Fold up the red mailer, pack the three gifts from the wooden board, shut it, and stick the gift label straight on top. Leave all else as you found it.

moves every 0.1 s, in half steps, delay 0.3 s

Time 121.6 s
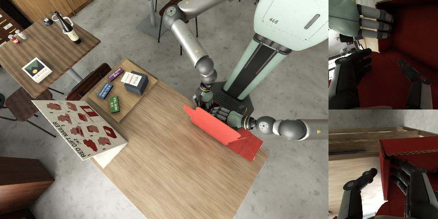C568 R539707340496596474581488442032t500475645i523527646m500524646r477524646e502623419 L553685311429562534545577454060t500543645i523465646m500465647r477465646e677634286

R514448482511506506500i500499500e517424433 L597490467506506497500
R523466460511504503500e535432417 L588498469516498494500
R531484439510502499500i500497500e545440413 L579508474526490487500e529488506
R532506431507500493500e546466423 L571518477539480481500e533490510
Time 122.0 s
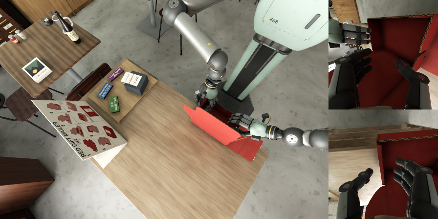C568 R541694339488597479578496438049t500466645i523536646m500533647r477533646e502608409 L576683302431561540541578452055t500538645i523465646m500465647r477465646e697626287

R526528436502498493500e537504445 L563522478546474477500
R514556453493498495500e520534471 L562526482549472474500
R501572472486498496500e504556499 L559526484549472474500e517504509
R495574486485498498500e495566513 L559526484551472473500
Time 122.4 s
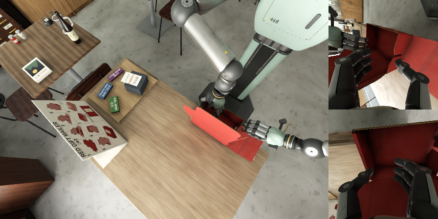C568 R547693325490598486578499437050t500466645i523534646m500533647r477533646e511596392 L593686296433558546554581477055t500537645i523465646m500465647r477465646e709622290

R493562493486498499500e495552515 L556524484549472474500
R497552500e497540511 L549528491549472474500
R497532500494500500500 L540524493549472474500
R500522503 L531524502552474474500
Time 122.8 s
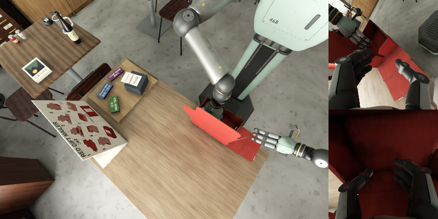C568 R547708319492597478578493438050t500466645i523533646m500533647r477533646e513606389 L606691292434552553570569520055t500537645i523465646m500465647r477465646e714622292

R500514503 L524522505552474474500
R500508503 L522524507549476474500
L521522505546476477500
L517518504539480481500
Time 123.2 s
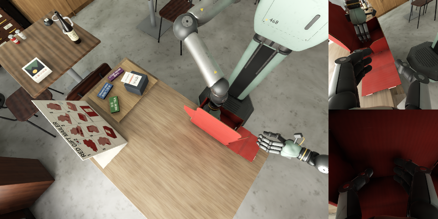C568 R547714318492597475579491439050t500466645i523533646m500533647r477533646e513612390 L614697291431543558573539557055t500537645i523465646m500465647r477465646e716624294

Rt500499501 L513514505530486486500
L506506503515492492500
hold
Rt500499501 L500498503500500500500
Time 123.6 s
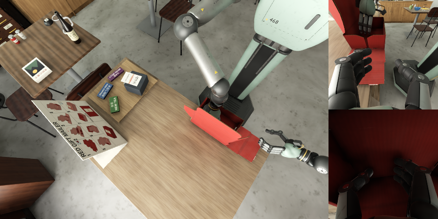C568 R547714318491597475579492439049t500466644i523533646m500533647r477533646e513612390 L619701291428536560566507575055t500537645i523465646m500465647r477465646e716629296

Rt500498501
hold
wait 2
L497498503
L496498504
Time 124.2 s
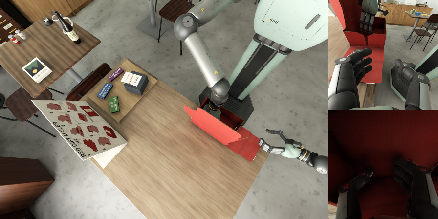C568 R547714318491597476579492439050t500466645i523533646m500533647r477533646e514612390 L619702291427534560563500577055t500537645i523465646m500465647r477465646e716630297

Rt500498501
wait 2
R500510503
hold
R498512504t500498501 L499498501
hold
R500514503
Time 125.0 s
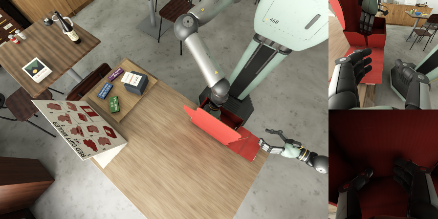C568 R547714318491597476578492439050t500466645i523533646m500533647r477533646e514612390 L619702292427534560563500577055t500537645i523465646m500465647r477465646e716630297

Rt500497501
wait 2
L500500506488504505500
Ri500500501 L500500508477508513500t500495499i500502500m500503500r500502500
Rt500497502 L501500513466514520500t500499500i500501500m500501500r500501500
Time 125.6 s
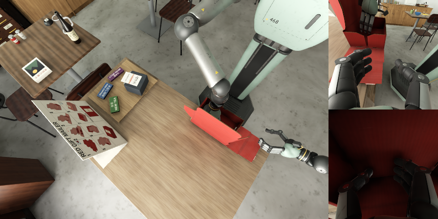C568 R547714318490597476578492438050t500466645i523533646m500533647r477533646e514612389 L619702292427534560563500577055t500537645i523465646m500465647r477465646e716630297

L502500514461516522500t500497500i500502500m500502500r500501500
L499500514458518525500t500491499i500505500m500505500r500505500
R498514504 L501502516458518525500t500498500i500501500m500501500r500501500
L501500516456518526500t500501500
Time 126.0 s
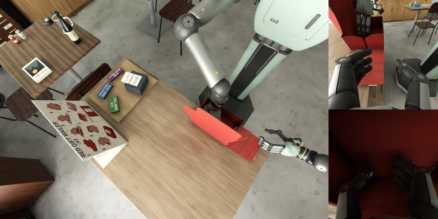C568 R547714318491597476578492438050t500465645i523533646m500533647r477533646e514612389 L619702293428537559567518572051t500535645i523466646m500466647r477466646e718629297

L501500516456518526500
L501502516455518525500e514478504
L501502516455516525500
Rt500497501 L501500516458516525500
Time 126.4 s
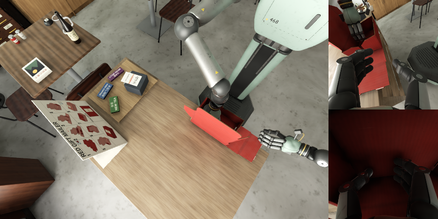C568 R547714318491597476578492438050t500465645i523533647m500533647r477533646e514612389 L619703296428542555569552551046t500532644i523468647m500468647r477468646e721626298

L502502517458518525500
L501502516458518525500
L501502516458518525500
Rt500497500 L501502516455518525500
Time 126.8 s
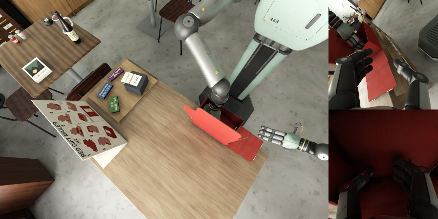C568 R547714318491597476578492438050t500466645i523533647m500533647r477533646e514612389 L620704299427546550561577519049t500534645i523467647m500467647r477467646e725622299

L501502516455516525500
L502502517458516525500
L503502516456518526500
Ri500501500 L504508510459516523500
